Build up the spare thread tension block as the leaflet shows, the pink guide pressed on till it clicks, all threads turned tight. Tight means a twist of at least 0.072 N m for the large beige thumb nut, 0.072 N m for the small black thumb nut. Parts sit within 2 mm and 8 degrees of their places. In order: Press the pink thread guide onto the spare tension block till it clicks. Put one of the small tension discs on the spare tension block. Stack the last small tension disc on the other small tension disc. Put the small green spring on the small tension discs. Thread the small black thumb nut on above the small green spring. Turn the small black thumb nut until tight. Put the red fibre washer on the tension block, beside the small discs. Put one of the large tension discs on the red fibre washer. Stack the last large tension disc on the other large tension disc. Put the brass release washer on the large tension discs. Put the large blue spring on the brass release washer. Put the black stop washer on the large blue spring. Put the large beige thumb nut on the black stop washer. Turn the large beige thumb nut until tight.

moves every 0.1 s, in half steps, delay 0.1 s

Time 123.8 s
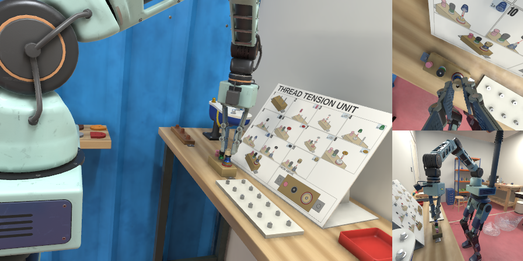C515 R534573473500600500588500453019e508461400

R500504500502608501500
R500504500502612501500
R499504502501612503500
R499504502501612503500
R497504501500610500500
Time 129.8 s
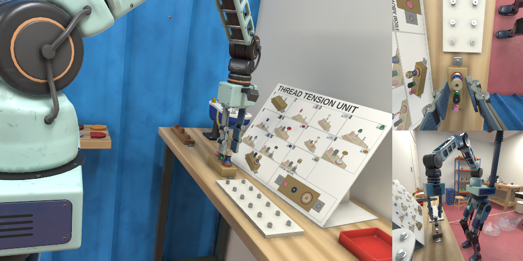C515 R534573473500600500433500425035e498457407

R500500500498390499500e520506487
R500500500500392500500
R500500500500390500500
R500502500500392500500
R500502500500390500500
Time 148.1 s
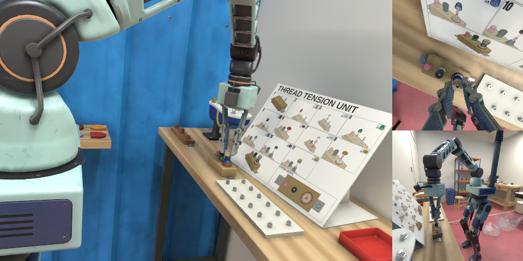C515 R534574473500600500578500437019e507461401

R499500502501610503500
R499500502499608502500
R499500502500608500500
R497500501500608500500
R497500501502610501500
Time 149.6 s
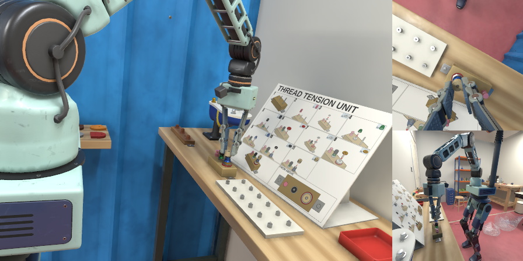C515 R534574473500600500422500563019e486457416

R496500502502608501500
R496500502501610503500
R496500502501610503500
R495500504501610503500
R493500503501610503500
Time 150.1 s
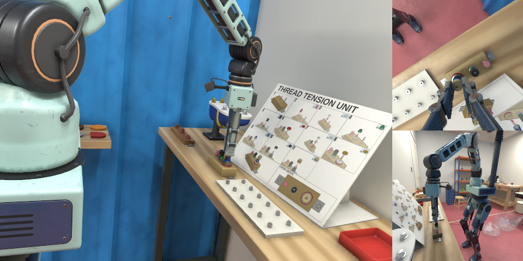C515 R534574473500600500516500599019e479459420

R493502503500610500500e469512522
R493502503499608502500
R493502503501608503500
R493502503501610503500
R493502503501610503500
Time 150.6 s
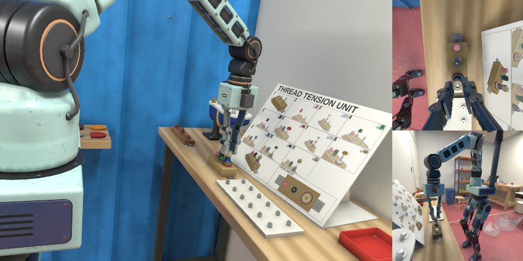C515 R534574473500600500593500536019e472462425

R493502503501608503500e471520522
R493502503501610503500
R493502503499608502500
R493502503499602502500
R493502503499564502500
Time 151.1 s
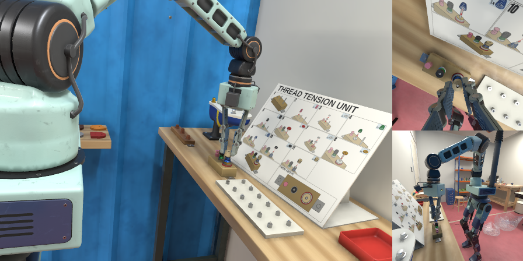C515 R535574473501600500579499438020e465467430

R492502502501522503500
hold
hold
R493502503499500502540
hold
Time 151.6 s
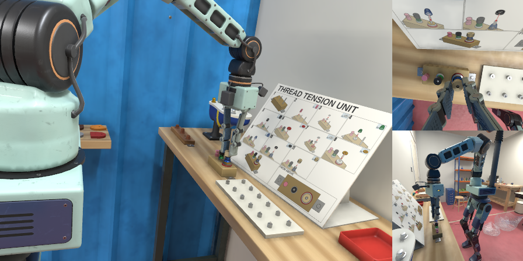C515 R535574473501600500565500424021e465467431

hold
R499502497
hold
hold
R500488500503496499500
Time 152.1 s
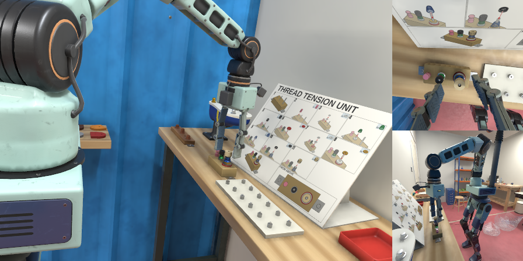C515 R534574473500600500565500424061e465467431

R499464497506490499500
R499448494508482498500
R497444491512474496500
R492448487516468494500
R487450480516466494500
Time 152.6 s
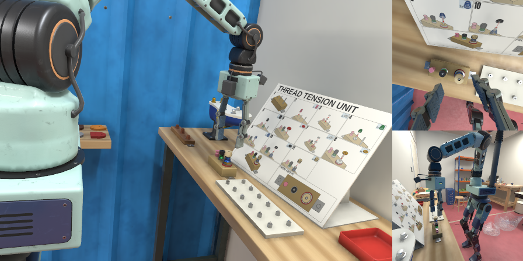C515 R533563472502600508577504436061e462454423

R483454472514466493500
R480460468515466491500
R477464466515468491500
R475468462515468491500
R476472463514468490500
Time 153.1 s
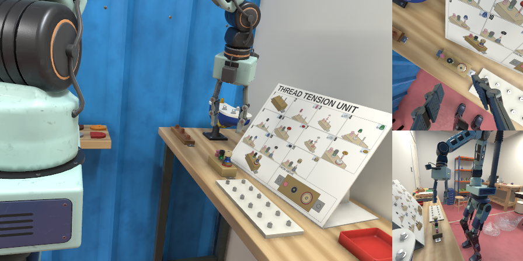C515 R527550463505596527595504468061e460436404

R478476464512472489500
R484484473508480491500
hold
hold
hold
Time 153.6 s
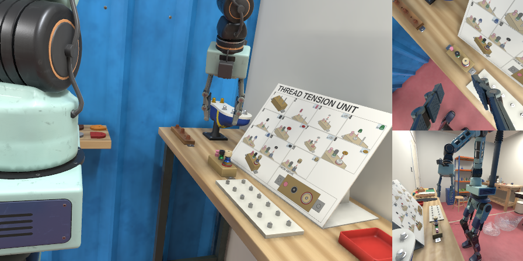C515 R523547457506594534598500483061e459429394

R500500500
hold
hold
R500500500
hold
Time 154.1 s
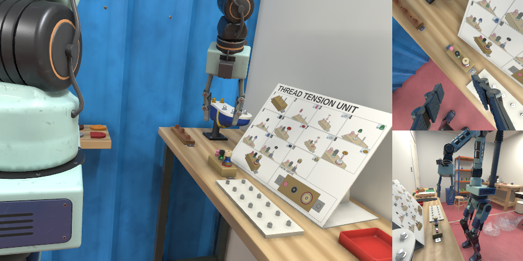C515 R523547457506594533598500483061e459429394

hold
hold
hold
hold
hold
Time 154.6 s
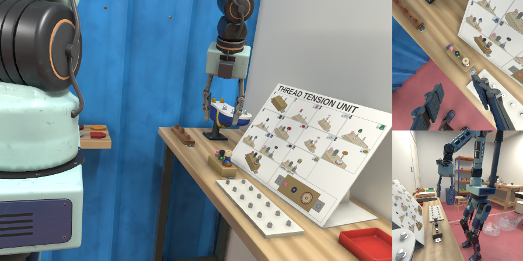C515 R523547457506594533598500482061e459429394

done
